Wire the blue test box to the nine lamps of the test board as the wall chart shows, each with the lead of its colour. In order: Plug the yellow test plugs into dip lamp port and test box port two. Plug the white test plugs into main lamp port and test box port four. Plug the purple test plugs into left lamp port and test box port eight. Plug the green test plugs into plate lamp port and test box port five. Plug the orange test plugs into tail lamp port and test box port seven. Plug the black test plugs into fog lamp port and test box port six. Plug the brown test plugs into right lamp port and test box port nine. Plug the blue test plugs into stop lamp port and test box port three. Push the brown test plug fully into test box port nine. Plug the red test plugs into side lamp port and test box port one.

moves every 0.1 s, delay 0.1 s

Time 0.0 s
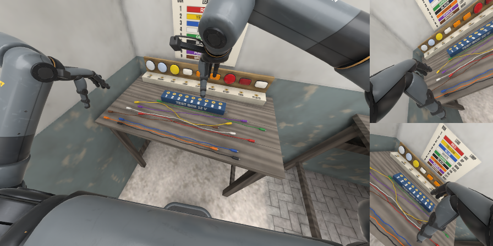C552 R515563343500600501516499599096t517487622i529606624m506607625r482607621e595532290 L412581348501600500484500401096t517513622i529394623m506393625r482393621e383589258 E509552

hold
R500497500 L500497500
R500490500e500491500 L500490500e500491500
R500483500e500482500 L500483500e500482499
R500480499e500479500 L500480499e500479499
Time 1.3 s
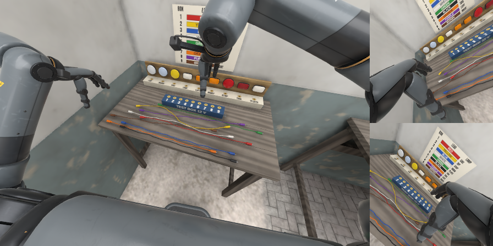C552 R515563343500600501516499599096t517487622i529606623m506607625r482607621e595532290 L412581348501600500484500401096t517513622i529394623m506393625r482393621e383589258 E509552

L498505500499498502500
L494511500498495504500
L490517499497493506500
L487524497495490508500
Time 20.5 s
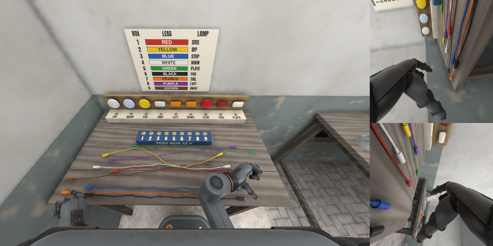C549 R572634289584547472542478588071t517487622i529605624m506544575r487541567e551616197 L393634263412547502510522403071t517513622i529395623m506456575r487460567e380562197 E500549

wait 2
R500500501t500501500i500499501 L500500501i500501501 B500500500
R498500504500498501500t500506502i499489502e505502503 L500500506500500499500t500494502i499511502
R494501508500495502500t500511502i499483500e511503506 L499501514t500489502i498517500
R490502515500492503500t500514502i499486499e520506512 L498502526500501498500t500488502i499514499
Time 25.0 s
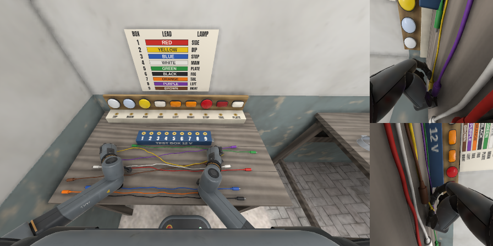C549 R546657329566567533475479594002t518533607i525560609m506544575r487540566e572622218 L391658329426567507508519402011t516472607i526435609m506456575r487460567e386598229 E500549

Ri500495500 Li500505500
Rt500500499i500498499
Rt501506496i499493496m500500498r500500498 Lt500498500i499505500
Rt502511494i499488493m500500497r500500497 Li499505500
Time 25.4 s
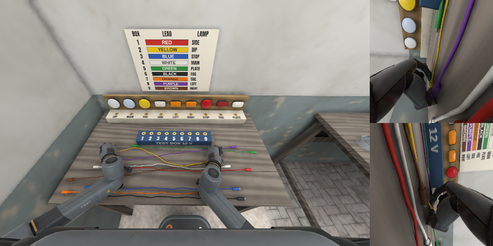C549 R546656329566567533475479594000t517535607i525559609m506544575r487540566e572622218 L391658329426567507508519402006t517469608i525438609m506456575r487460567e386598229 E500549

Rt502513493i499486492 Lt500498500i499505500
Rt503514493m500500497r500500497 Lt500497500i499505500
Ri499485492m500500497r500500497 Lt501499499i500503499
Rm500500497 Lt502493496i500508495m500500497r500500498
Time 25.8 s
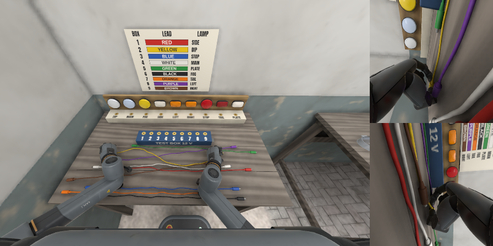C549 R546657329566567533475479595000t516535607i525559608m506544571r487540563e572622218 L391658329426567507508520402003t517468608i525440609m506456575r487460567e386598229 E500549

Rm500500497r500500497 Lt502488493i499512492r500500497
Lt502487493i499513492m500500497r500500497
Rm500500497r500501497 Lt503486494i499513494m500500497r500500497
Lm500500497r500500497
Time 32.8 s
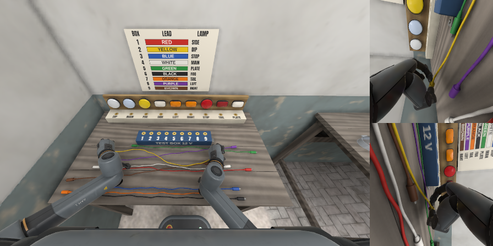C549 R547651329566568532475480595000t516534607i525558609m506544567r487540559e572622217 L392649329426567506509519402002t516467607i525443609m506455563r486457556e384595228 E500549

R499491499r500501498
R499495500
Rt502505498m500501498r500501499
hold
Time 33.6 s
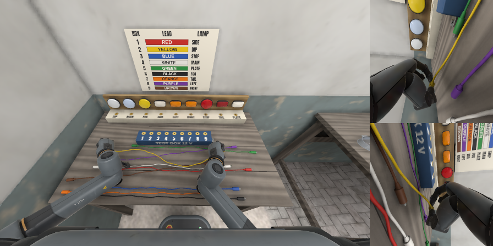C549 R546646329565570531474481595001t517534607i525558609m506545563r486543557e571622217 L392647330428569506510520403002t517467607i525443609m506455563r486457556e383595228 E500549

R486474508491496510500t502510496i499489493 L493473507507493488500t503489495i499509495
R482468510489494513500t503511496i499488493e487507527 L491467509509491485500i499509496e496493496
R480465512487493515500t503513494i499486491e496506543 L489464511510489482500
R480464513486493515500t504515493i499484490e502502555 L489463513510489481500
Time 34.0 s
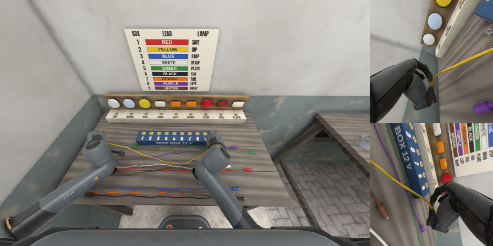C549 R539634332549584524469491595001t516534607i525558609m506545563r486543557e566624224 L389635333443582507527527408001t516467607i525443609m506455563r486457556e382593227 E500549

R480465514485492515500t505518491i499483488e502498559 L489464514511489482500
R480467515485492516500t505520490i498481486e500493559 L488466516511488482500
R480468516485493517500t506521488i499479484e498489556 L487468517511488482500
R481470518485493516500t506521488e498485553 L486470518511489482500
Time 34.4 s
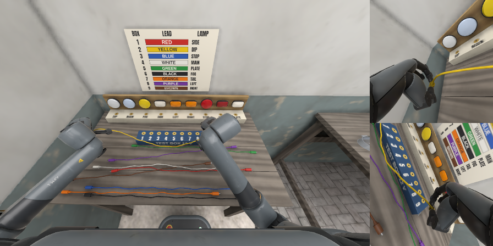C549 R529620338526596509459503591000t515535607i525557609m506545563r486543557e567624249 L384620340467593513551530419001t516467607i525443609m506455563r486457556e383594228 E500549

R482473519485492516500e500483549 L486472519511489481500
R484476520486493517500e502481544 L486475521511488481500
R485479522486493517500e503479539 L485478523511488482500
R486482524485493516500e505476536 L485481526511489482500
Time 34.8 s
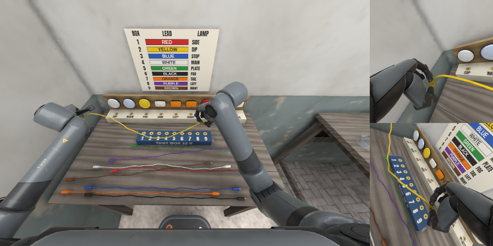C549 R520608346502599489447511584000t515535607i525557609m506545563r486543557e567616271 L379609350492596525572523435001t516467607i525443609m506455563r486457556e386598235 E500549

R487485525485493516500e506475533 L485484529511489481500t503488494i499510494
R488489526486493517500e504476529 L484487531511488481500t504486493i499512493
R488491528486493517500e501476527 L484490531511488482500t504483491i499514491
R489492529486494517500e497474527 L484491532512488482500t505481490i499516490
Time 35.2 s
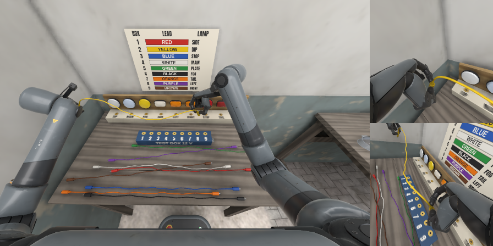C549 R513602356482592466434515573000t515535607i525557609m506545563r486543557e568605286 L373602363513590541587509452001t516466607i525443609m506455563r486457556e390601248 E500549

R488493528486494517500e490474525 L485491532511489482500t505480488i498518488
R482496525488496515500 L489495529510490484500t506478487i498520486
R474501522490499512500 L494500525508491487500
R460511515495504506500 L503509517505493493500
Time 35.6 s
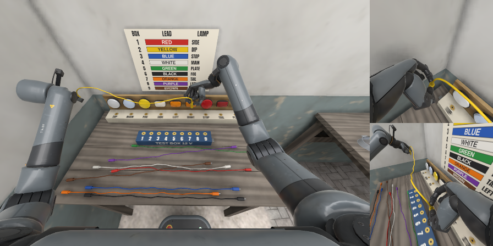C549 R505598366466577446424512564000t515535607i525557610m506545563r486543557e564594297 L368599377528577557594491467000t514466607i525443609m506455563r486457556e394602261 E500549

R448520509499508502500e486499502 L512517510502496498500
R443523505500510500500e493500501 L516521507501498501500t508480489i498519487
R444523505501511500500e494497503 L516522507500498501500t508484492i499515490m500500499r500499499
R443526505501511500500e495493504 L517524508500497500500t507489494i499511492m500499498
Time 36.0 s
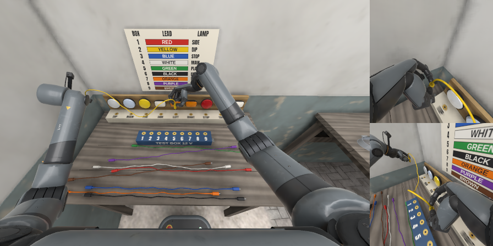C549 R482605371459574447431512571000t514535607i525557610m506545563r486543557e557590301 L373606383527575561595489472000t513465607i525443610m506455563r486457556e399604264 E500549

R444528503501511501500t508521488i498479483e495491506 L516526510501496500500t507490495i499510493m500500499
R449531499501512502500e491500500 L515531512501495501500
R456534493501512502500e488512492 L513534514502494502500i499510494m500500501r500501501
R473534486501511503500e502519488 L509537514503493502500
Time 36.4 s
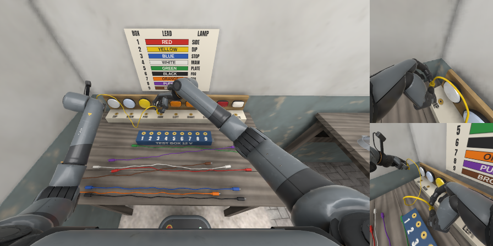C549 R459617371450573454442511581000t515535607i525557610m506545563r486543557e553587302 L380619388522574563597490478001t517466608i525443609m506455562r486456555e405608265 E500549

R489533480501509505500e515524484 L505538513503492502500t504488494i499511494
R498530482501506505500e514523483 L503532510503494502500t504486492i499513492
R500524488501504503500t508517491i499482486r500500499 L502525507502496502500t504484491i499515491
R500517493t507513494i499485489m500501499r500501498 L500519503501497501500i499514491
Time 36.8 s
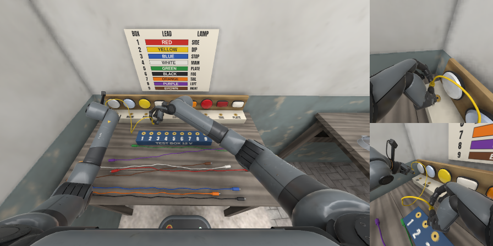C549 R453630365441571461451507587000t515535607i525557610m506545563r486543557e555596297 L381634393514572568599493487001t517466608i525443609m506455563r486457556e412611268 E500549

R499512497t506509496i499488492 L499513501t504489494i499510494r500499499
R499506499
Rm500500501r500500501
R501500499 Lr500500501
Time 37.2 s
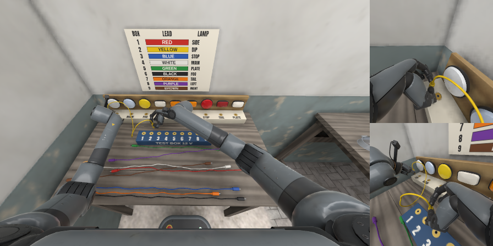C549 R453634364440571462452506587001t519533608i525557610m506546562r486544555e556598294 L382639394512572569599494488001t517466608i525443609m506455563r486456556e414611269 E500549

hold
hold
hold
R497501495499500502500 L503501504
R494502490499499504500 L507502509501500499500
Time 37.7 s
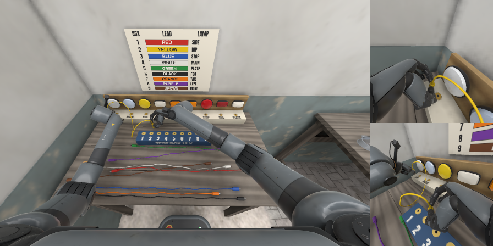C549 R453634364440571462452507587001t519533608i525557609m506546563r486544556e556599294 L382638394512572568599494488001t517466608i525443609m506455563r486457557e414612269 E500549

R492505488500499504500 L509502511
R492507489500499503500 L508504511501501499500
R495508492499499502500 L506505507
R497507496 L503504503
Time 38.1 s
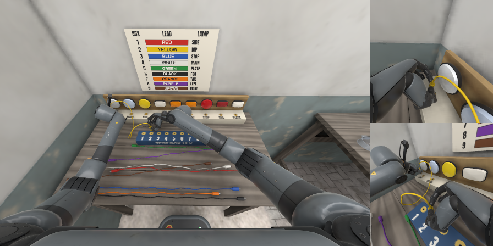C549 R450636359437567461451505587001t519533608i525557609m506546563r486544556e555602292 L385640398514571569599493488001t517466608i525443609m506455563r486457557e416610273 E500549

R499506499 L501505501
R500505500 L500505500
R501504500t501511495i499489492m500499500r500499500 L500505500
R500504500 L500505500
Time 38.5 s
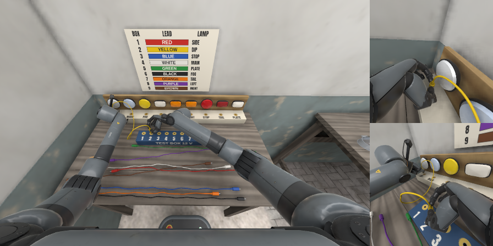C549 R449639358437566460450505587001t519533608i525557609m506546563r486544556e554602291 L386642399514571569599493487001t517466608i525443609m506455563r486457557e417610273 E500549

R500505500 L500504500
R501505499t502512495i499488492 L500504500
R501505500t503514494i499486491 L500504500
Rt503516492i499484489 Lt503487493i499512493
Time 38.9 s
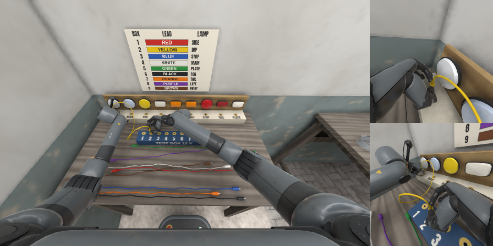C549 R449640358437566460450504587001t518533608i525557609m506545563r486543556e554603291 L385643399514570570599493487002t517466608i525443609m506455563r486457557e417610274 E500549

Rt504518490i499483487 Lt503485492i499514491
Rt504521489i499481486 Lt504483491i499516490
Rt504523487i499479484 L500503500t505481489i499518488
Lt505479488i499519487
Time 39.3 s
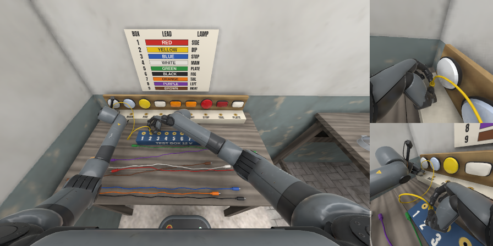C549 R449640359437566460450504587001t518533608i525557609m506545563r486543556e554602291 L385643399514570570599493487001t517466607i525443609m506455563r486457557e417610274 E500549

Lt505478487i499520486
L500505501498500498500
L501508502497500497500
L501509502498499497500
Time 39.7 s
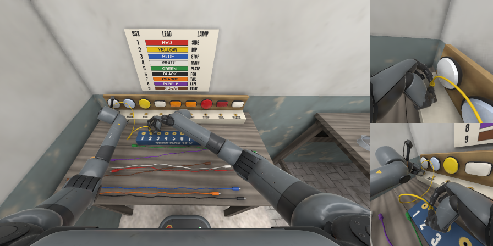C549 R449640359437566460450504587001t518533608i525557609m506545563r486543556e554603291 L386644400515571569599492487001t517466607i525443609m506455563r486457557e417610274 E500549

L501510501
R500505502497500500500 L501512500
R500506503494500499500 L501513500
R500507503 L501515501
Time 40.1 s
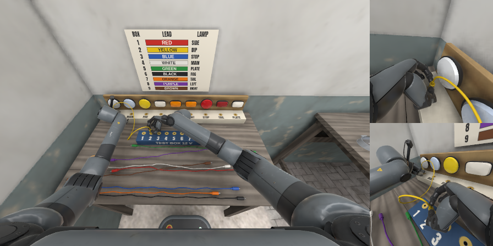C549 R449640359436566459450505586001t517533608i525557609m506545563r486543556e553602292 L385644400516571569599490488001t517466607i525442609m506455563r486457557e417610276 E500549

R500509503 L501517501
R500511502 L501517500
R500512502 L501515501
R501514501 L499515501
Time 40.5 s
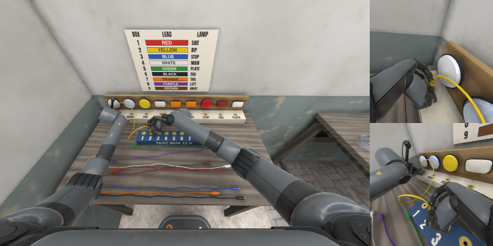C549 R449641359437564457450508586001t517533608i525557609m506545563r486543556e552602293 L385646400516571569599490488001t517466607i525442609m506455563r486457557e418610276 E500549

R500513502 L498515501
R501512502 L501515500
L504514499
R501509502t504522487i499480486 L503510500
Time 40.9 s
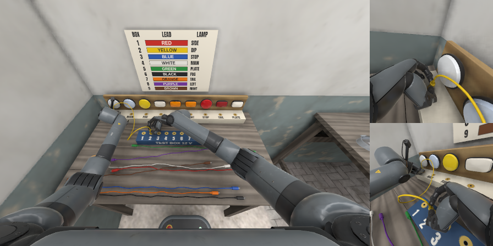C549 R448642360437564457450508586001t517533608i525557609m506545563r486543556e551602293 L385646401516571569599490488001t518466607i525442609m506455563r486457557e417610277 E500549

R501507501 L501506500e496500498
R501506501
L501505500
hold
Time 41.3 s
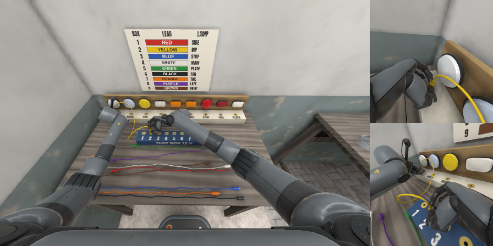C549 R449642359437565457450509586001t518533608i525557609m506545563r486543556e552602292 L386646400516571569599490488001t518466607i525442609m506455563r486457557e417610275 E500549

hold
R501503501t501512495i499489494 L500503500t501489494i499512493
R500500500500500500500t500499500i500499500 L500501500500500500500t501500500i500501500
Ri500501500 L500500500t500501500i500499500
R500499500t500498500i500502500 L500499500t500502500i500498500
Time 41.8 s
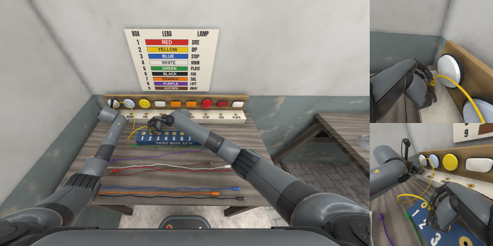C549 R449641358437565457450509586001t517533608i525557609m506545563r486543556e552602292 L386646399516571568599489488002t518466607i525442610m506455563r486457557e417610274 E500549

R501493501t500498500i500503500 L499494498t500502500i500497500
R504486504t500497500i500503500 L498486495t500503500i500497500
R512478508t500496500i500506500m500499504r500499504 L496477486500500501500t500505500i501494500m500501504r500502504
R522472509501501498500m500500506r500499505 L495470475498502503500i501496499m500500506r500501505
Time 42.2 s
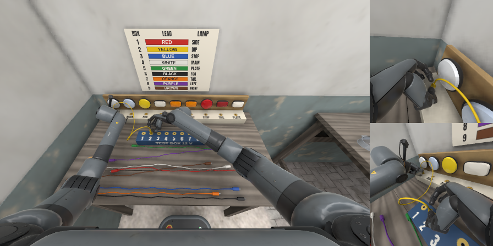C549 R450637359437565457450509586006t517530608i525561609m506545563r486543556e554601292 L385641397516571569599489488006t517469607i525438610m506455563r486457557e416610273 E500549

R536469501503503492500m500501507r500499505 L497464464494505507500m500500506r500501505
R547468490505504486500m500500506r500499505 L501461455490509512500m500500506r500501505
R552469482506505483500m500500505r500499505e549491495 L505461451487511516500m500500505r500501504e474499466
R552471478506505482500m500499504r500499504 L506463451486512517500m500501505r500501504e472494469
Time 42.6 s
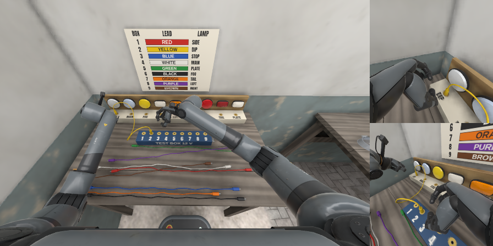C549 R468624359445576464456510589010t517528608i526565609m506544571r487541563e567599292 L384626380511580559598501480011t517472607i526435609m506455571r487459563e410613261 E500549

R552475476506506480500 L506470454485513517500e474491471
R552479475506506478500r500500501 L505478457484513518500
R551485473507506477500m500500501r500500501 L505486460485513518500
R550492472507507477500 L505493462485513518500
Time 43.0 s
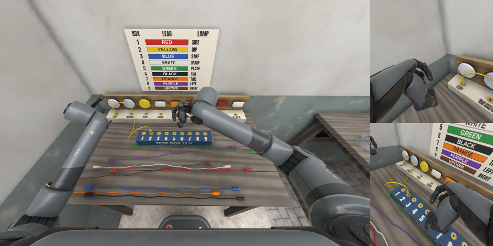C549 R491614349468592478469512594010t517527608i526565609m506544574r487540566e586594288 L385614360497591540589521460011t517473607i526435609m506456575r487459566e399610248 E500549

R547498472507507477500 L504499464485513518500
R544503473508507476500 L503504466485513518500e481483473
R542509473508507475500 L503509469485512518500e482481473
R540513474507507476500 L503513470485512517500e485481474
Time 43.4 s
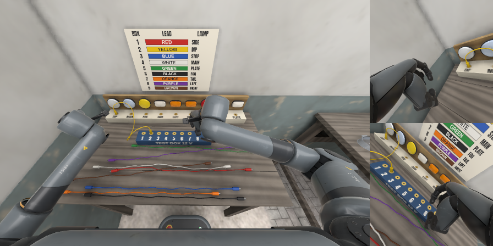C549 R513614337500600493484507599010t517527608i526565609m506544575r487540567e598588284 L386614344477595522572532438011t517473607i526435609m506456575r487459566e390604235 E500549

R538516474507507476500 L503515471485512517500
R536518474507507476500 L503518472486512518500
R535521475508507476500 L502520472486513518500
R534523476508507477500e502500497 L502522473486512516500
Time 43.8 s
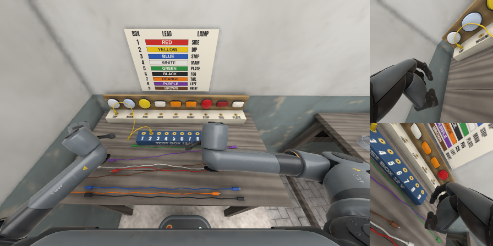C549 R530620326533594503497498600010t517527608i526565609m506544575r487540567e603586280 L386621330454588509549534420011t517473607i526435609m506456575r487459566e384596224 E500549

R526521480506506482500e501486509 L502519479490509512500
R517517487503504487500e497461529 L501516485493506509500
R513516491502503490500e489443542 L500515489494505507500
R515515491502503490500e480441542 L500514490494504506500
